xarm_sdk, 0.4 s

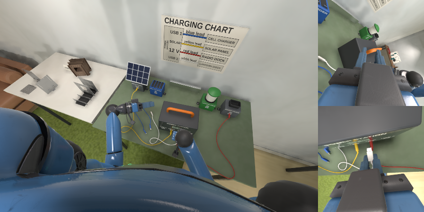R 346 -74 111, 34 -2 -94, -7 -100 0, 15. L 482 126 226, 49 -85 -20, -49 -46 74, 28. Base. Camera 98 12 829, 53 9 -84, 17 -99 0
right.set_servo_cartesian([346.3, -74.5, 110.9, -180.0, -20.1, -4.1])
right.set_gripper_position(136)
left.set_servo_cartesian([482.3, 126.3, 225.6, 105.0, -40.0, 20.1])
left.set_gripper_position(253)
base.move(0.0, 0.0, 0.0)

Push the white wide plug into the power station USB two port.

right.set_servo_cartesian([343.2, -111.1, 76.2, -180.0, -20.2, -4.1])
right.set_gripper_position(0)
left.set_servo_cartesian([482.4, 126.4, 225.6, 105.0, -40.0, 20.1])
